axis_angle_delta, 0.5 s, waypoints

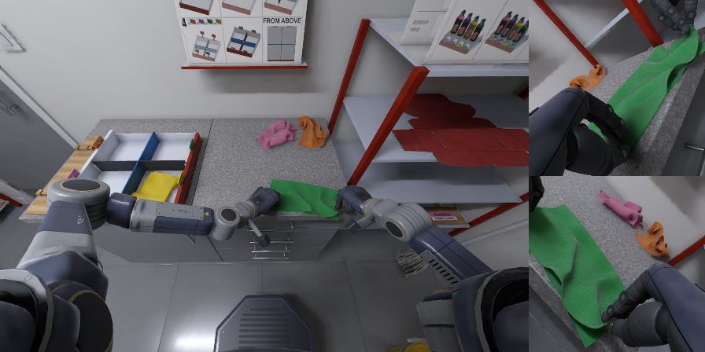R 428 -255 47, 16 5 -99, 94 30 17, 0, tips 14 41 125, 24 45 124, 7 47 126, -10 43 56, -22 42 51. L 448 -36 19, 30 -28 -91, -68 61 -41, 5, tips 15 -37 124, 24 -57 125, 6 -57 125, -10 -40 66, -21 -39 59. Base. Head 0 52. Camera 107 -1 632, 61 0 -79, 0 -100 0

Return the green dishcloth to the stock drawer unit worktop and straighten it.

right position: 0.0 0.0 0.0; thumb: 0.3 1.9 -0.8; index: -0.3 -0.6 -0.3; middle: -0.2 -0.9 -0.5; ring: 0.0 0.0 0.0; little: 0.0 0.0 0.0
left position: -0.5 -0.1 0.0; rotation: 0.91 0.40 -0.04 0.1; gripper: 1.3; thumb: 0.0 0.8 0.2; index: 0.0 0.0 0.0; middle: 0.0 -0.1 0.1; ring: 0.1 0.0 0.1; little: 0.0 0.0 0.1
base: 0.0 0.0 0.0
